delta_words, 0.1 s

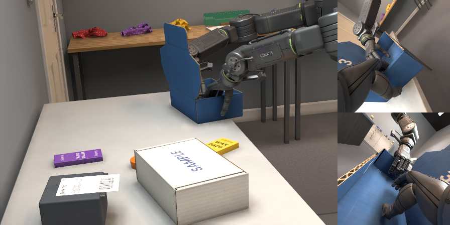R 75 449 1540, 5 94 -33, 14 -33 -93, 49, tips 16 8 100, 17 70 105, 3 70 105, -10 70 102, -23 72 91. L 127 441 1432, -19 98 -2, 36 5 -93, 29, tips 13 -22 103, 18 -63 105, 3 -64 105, -10 -64 102, -23 -61 92. Base. Camera 1270, -2 29 96, 100 7 0

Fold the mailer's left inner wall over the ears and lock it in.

R down 8 near 1 tipnear 1 open 11t498490501i500500500m500500500r500500500l500500500 L left 2 down 3 near 3 tipleft 1 close 17t500496500i499506500m500503500r500502500l500501500 B500500500
